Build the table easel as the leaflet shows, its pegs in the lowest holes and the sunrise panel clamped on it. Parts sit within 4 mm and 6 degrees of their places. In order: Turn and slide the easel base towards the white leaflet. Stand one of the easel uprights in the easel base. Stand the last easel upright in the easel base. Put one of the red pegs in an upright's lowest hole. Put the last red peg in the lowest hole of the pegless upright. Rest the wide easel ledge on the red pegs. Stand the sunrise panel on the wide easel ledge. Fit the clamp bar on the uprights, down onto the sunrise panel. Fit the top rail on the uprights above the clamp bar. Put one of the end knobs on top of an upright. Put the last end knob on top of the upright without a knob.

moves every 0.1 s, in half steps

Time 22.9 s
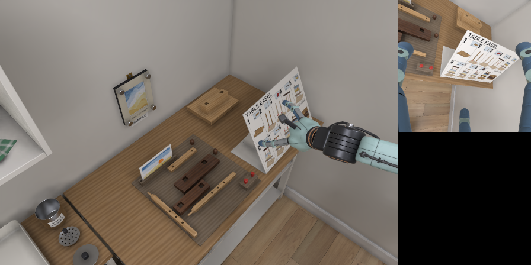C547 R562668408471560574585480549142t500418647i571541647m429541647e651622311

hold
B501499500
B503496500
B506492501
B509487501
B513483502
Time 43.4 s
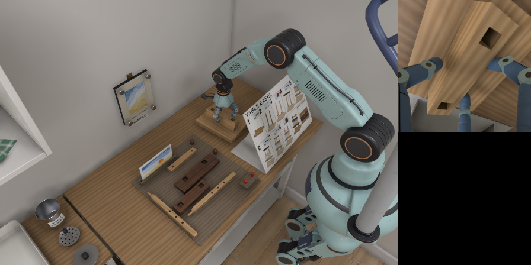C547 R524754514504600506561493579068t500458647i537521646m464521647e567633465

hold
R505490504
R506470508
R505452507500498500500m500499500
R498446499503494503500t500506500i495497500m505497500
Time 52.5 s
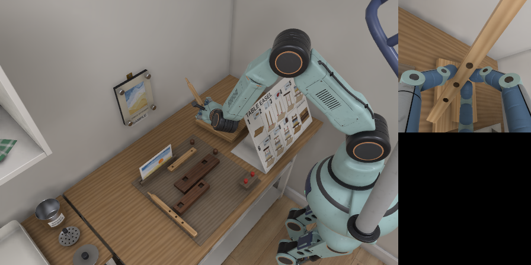C547 R503720493475547585586470542015t500480646i510509643m490509643e560615429

R499478567523546519500
R505484563522546518500
R510492560521548515500
R517502561520550514500
R524508559517550514500
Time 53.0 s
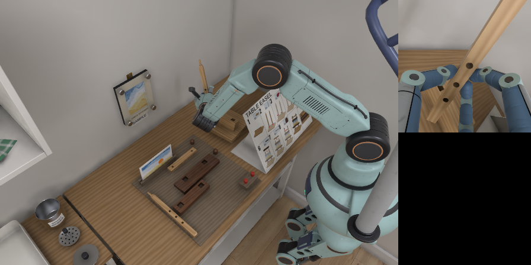C547 R507716510511528595598481495015t500480646i510509643m490509643e550630434

R528512557516548516500
R528514554516548516500
R526514547513544516500
R524512540510538513500
R517508530507526511500
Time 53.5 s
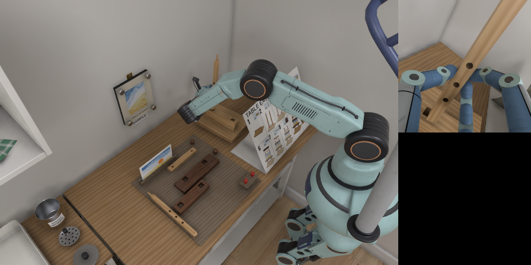C547 R515720524547522586588497452015t500480646i510509643m490509643e546649444

R509506518505516507500
R504502508
R502500504502502501500
hold
hold
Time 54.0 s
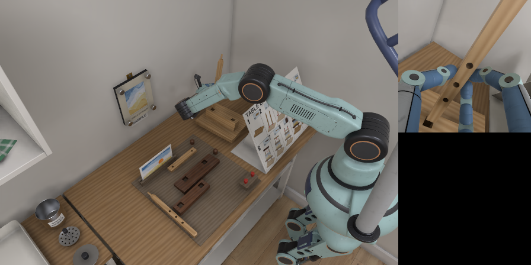C547 R516720526553521582584501446015t500480646i510509643m490509643e545653446

R500500500500500500500
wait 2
R498504499
R498508499
R497510497
R497508497
hold
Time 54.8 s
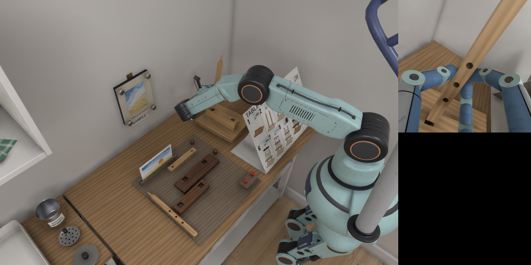C547 R516722526553521582584501446015t500480646i510509643m490509643e545655446

R501502498
hold
hold
hold
R500504500500498500500
R497508500
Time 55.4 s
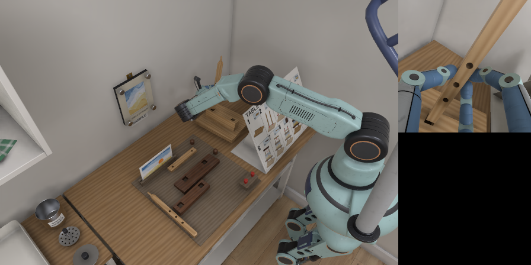C547 R516723526553521582584501446015t500480646i510509643m490509643e545655446

R498510499
R498510499
R498510499
R497512497
R498512496
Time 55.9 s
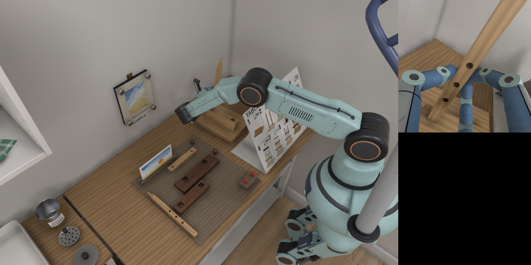C547 R516725526552521583584501446015t500480646i510509643m490509643e544657446

R500512497
R498510499
R498510499
R498510499
R498512499
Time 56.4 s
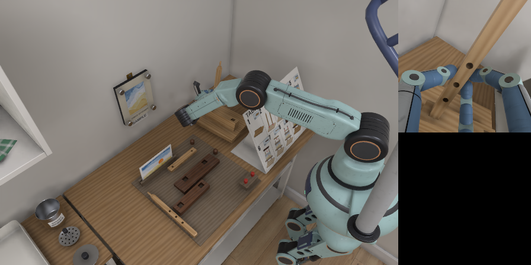C547 R515729525552521583584501446015t500480646i510509643m490509643e544660446

R498512499
R500512497
R498510496
R497510497
R498512499
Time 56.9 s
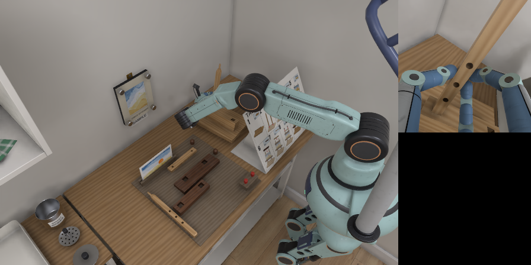C547 R515732524552521583584501446015t500480646i510509643m490509643e543663446

R498512499
R498510499
R498508499
R498506499
R500500500
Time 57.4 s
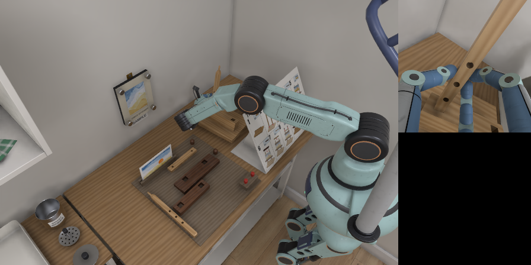C547 R514734524552521583584501446015t500480646i510509643m491509643e543665445

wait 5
Ri497495498m503495498
Rt500504499i499498499m501498499
Rt500499500i501500500m499500500
Rt500498500i502501500m498501500
Rt500496499i504502500m496502500
Rt500496499i504502500m496502500
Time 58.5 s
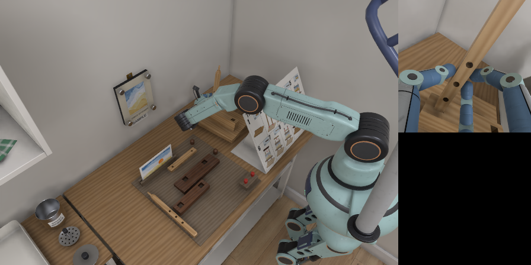C547 R514734524552521583584501446020t500477646i511510643m489510643e543665445

Rt500497500
Rt500499501i506502502m494502502
Ri507502503m493502503
Rt500499501i507501503m493501503
Ri505501501m495501501
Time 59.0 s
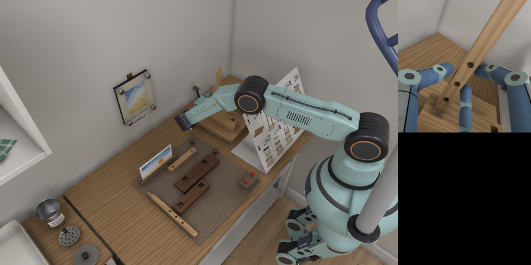C547 R514734524552521583584501446032t500474646i519513646m481513645e543665445

Rm497501501
Rm498501500
hold
R497500495i501500501
R492498488
R486494476
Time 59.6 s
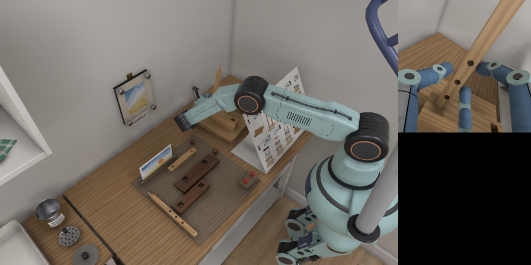C547 R514734523552521583584501446038t500473647i523514647m477514646e542665445

R478490464500498500500t500499500i501500500m498500501
R471484447500490497500t500497500i503501500m496501501
R470482433498480496500t500497500
R472480425494468498500m498501500
R474476416490456497500
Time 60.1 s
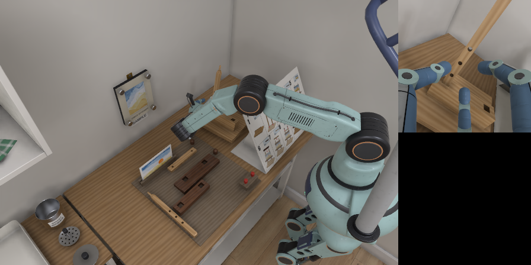C547 R506730508539522589592499460044t500470647i526515647m474515647e540655435

R477472411486448501500
R478470407482444506500
R481470407478446511500
R480468408474450515500
R479464410470454517500
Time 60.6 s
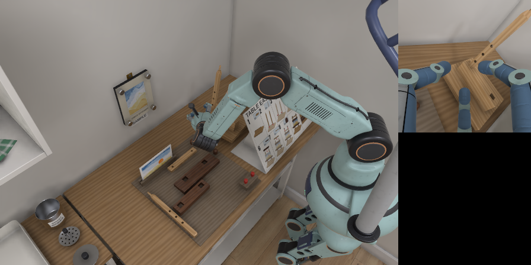C547 R498722483490538592600504509044t500470647i526515647m474515647e550624421

R477460408468456520500
R479458412468460520500
R479456412466462519500
R476456416465464518500
R474456416464466515500
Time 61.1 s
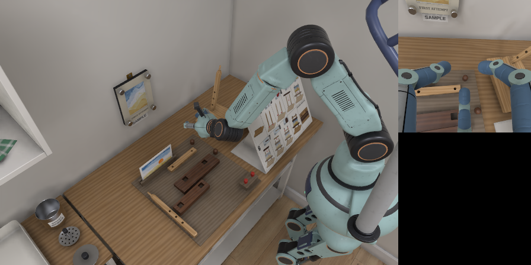C547 R492712460454555569589526538044t500470647i526515647m474515647e570603415

R474456416466468513500
R474456416467468512500
R472460415468468507500
R471464416467470502500
R470478418468470494500
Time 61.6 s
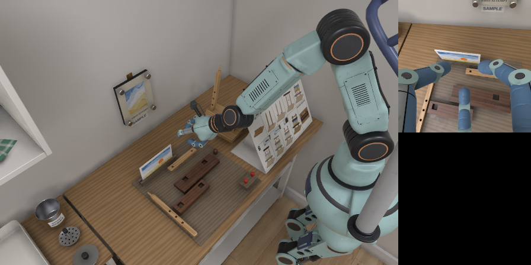C547 R484701433432567529570549552044t500470647i526515647m474515647e584593413

R468498419471470489500
R474514440477476486500
R483516468486486489500
R488514483492492494500
R490514487494494495500
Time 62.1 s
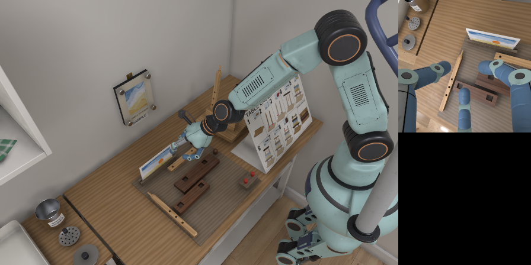C547 R480703418436576504565552555044t500470647i526515647m474515647e582594413

R492516485494494495500
R492514485495494493500
R493514486496496492500
R495516488496496489500
R491524482496494486500
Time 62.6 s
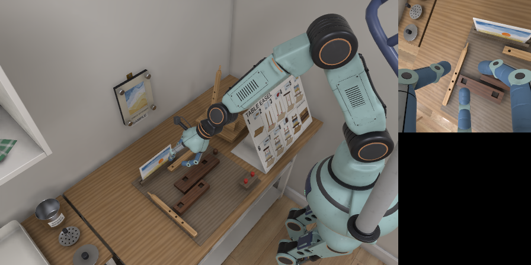C547 R478708414441581497566550556044t500470647i526515647m474515647e577597413

R487550469494490476500
R482578456493484468500
R480588452495482465500
R481590451498484465500
R482588449502484466500
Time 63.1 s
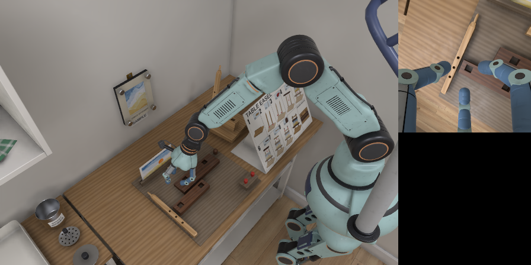C547 R475728402467594488570533563044t500470647i526515647m474515647e560611411

R483584452507486467500
R485578456509488471500
R487566463509488476500
R492542475507492485500
R496526486506496492500
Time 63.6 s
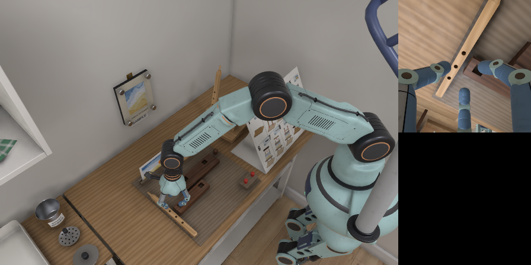C547 R472747392493599492568510573044t500470647i526515647m474515647e545632404

R498512493
R498506496
R498502499500500500500
hold
hold
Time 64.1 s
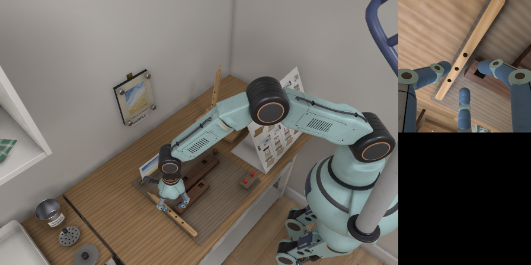C547 R471749391494600494567508573044t500470647i526515647m474515647e544634403

R504496493501500498500
R507496482503500497500
R507508472505500494500
R507524470506500492500
R507540472505500494500
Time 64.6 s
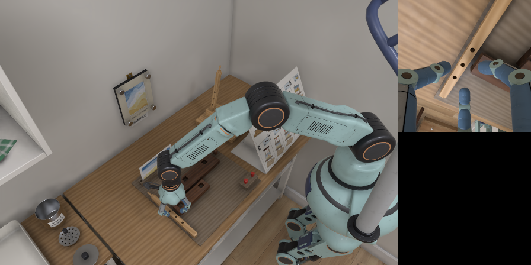C547 R473751386498600497568503574044t500470647i526515647m474515647e543636399

R505548481504500495500
R504540493
R504530498
R505516504
R505508507
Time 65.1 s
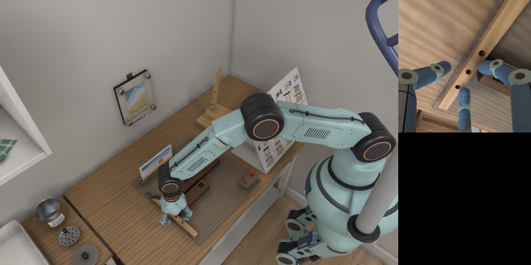C547 R474760384500600499568500574044t500470647i526515647m474515647e540643397

R508502509
R511502512i500501500
R510502510i500502500
R508500509i501503500
hold
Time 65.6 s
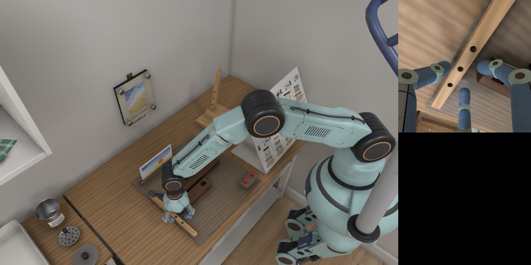C547 R477761386500600499568501574044t500470647i526515646m474515647e541641398

hold
R497502497501500498500i500501500
R495504493i500499500
R494508492
R494510495
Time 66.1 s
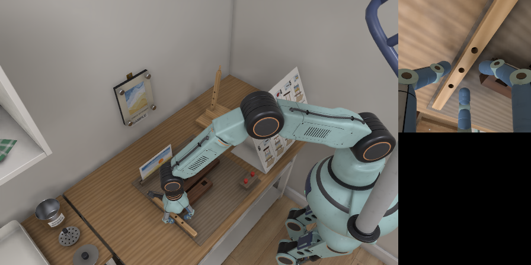C547 R476761386501600500568500574045t500470647i527516647m474515647e541642398

R497514497
R498514499t500507500i495497500m506497500
R500510500t500513500i490494500m511494500
R500506500t500512500i490494500m511494500
Rt500506500i495498500m505497500
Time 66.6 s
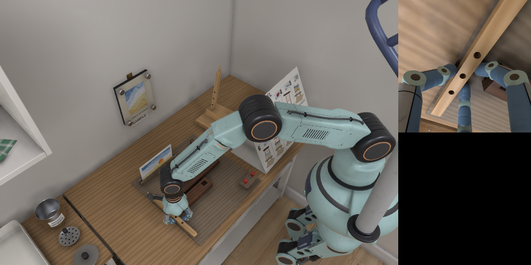C547 R475764385501600500568500574026t500480647i519511647m482511647e540645397

Rt500500499i495497499m500499499
Rt500506497i496496497m505496497
R500502500t500510496i492494496m510493495
Rt500513495i490492494m513491493
Rm510491495
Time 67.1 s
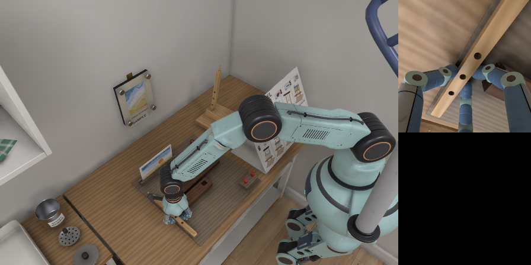C547 R475764385501600500568500574020t500481647i515511646m486510646e540645397

Ri493492496m506491496
Ri493493496m507492495
hold
hold
R500492500
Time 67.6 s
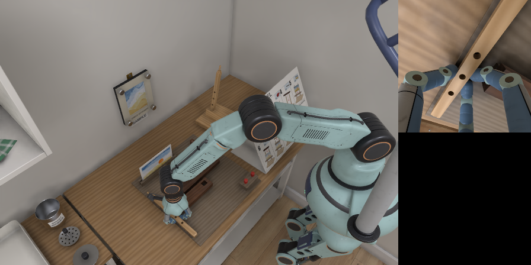C547 R475764385501600500568500574016t500481647i511510644m490510644e540645397

R500482500
R500466500
R500452503499500502500
R503440513496504505500
R504434527494508508500
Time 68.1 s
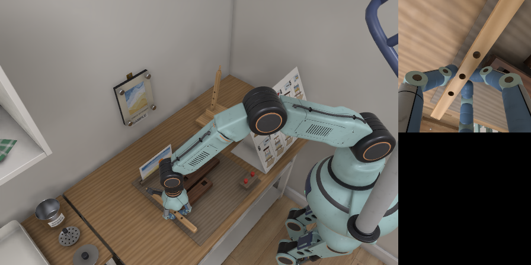C547 R476756386500600499568501573015t500481647i511510644m491510644e543637399

R503434547489514514500
R504440561485518518500
R506440575484522526500
R509444580489524529500
R510444581493526530500
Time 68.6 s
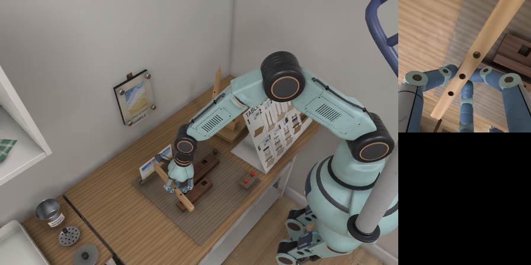C547 R476737403478597488577525558015t500481647i510510644m491510644e554618411

R512446580497528532500
R516450581503528528500
R522454583507528526500
R529462581511528525500
R533470576513526521500
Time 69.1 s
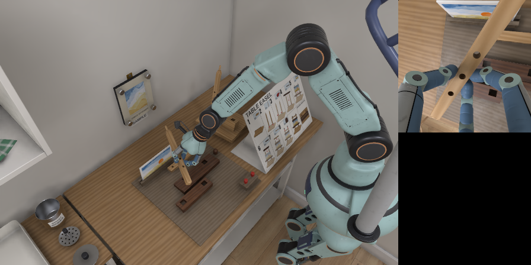C547 R480725424453588498581544540015t500481647i510510644m491510644e569604418

R530478561513522516500
R526486550512518510500
R524492543513516506500
R524492543515516504500i496493497m504492497
R529486553516518506500
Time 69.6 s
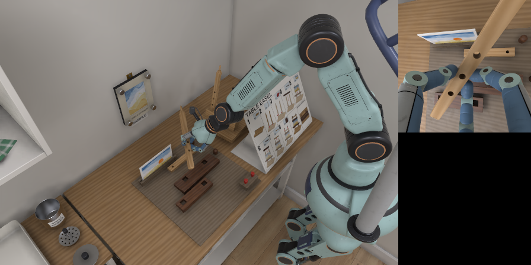C547 R487719439444581518581550530015t500481647i510510644m491510644e575599420

R539482569522524508500i495493497m505492497
R544478578528530507500
R545478581532532506500
R543478580533532501500
R542478581534534497500
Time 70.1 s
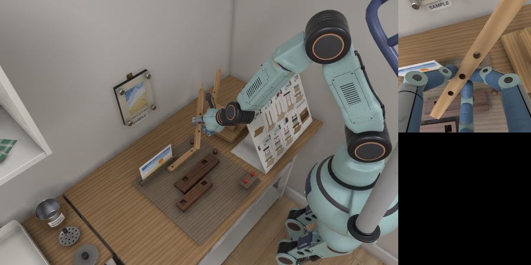C547 R499713462449568552585548520015t500481647i510510644m491510644e578597420

R545482581534536494500
R544488578532536490500
R545498574531536484500
R547510565529536480500
R550520559528536479500
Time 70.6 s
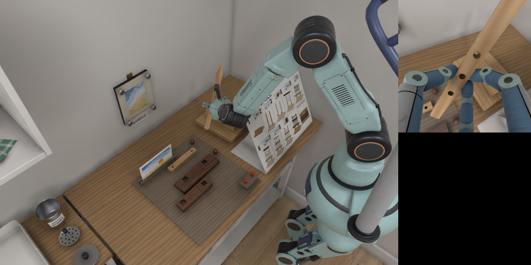C547 R511710482475554580593536505015t500481647i510510644m491510644e571603423

R552528556526538475500
R550532552523538472500
R549536551520540473500
R549536548517540473500
R547534547515542476500
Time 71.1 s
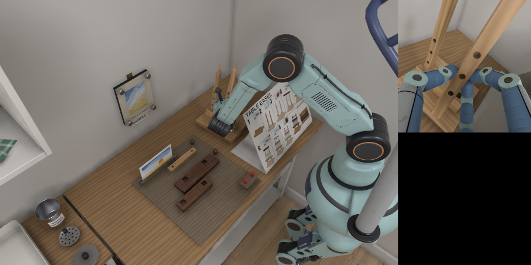C547 R528718498522535591595512473015t500481647i510510644m491510644e556620430

R545530543512540479500
R539528538510536482500
R528520526507526488500
R517512517505516494500
R508506509503508497500
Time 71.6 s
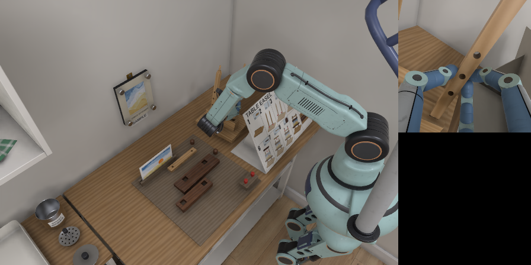C547 R538724507551523583585503447015t500481647i510510644m491510644e549636439

R505502504
R502500501501500498500
hold
R500500500500500500500
hold
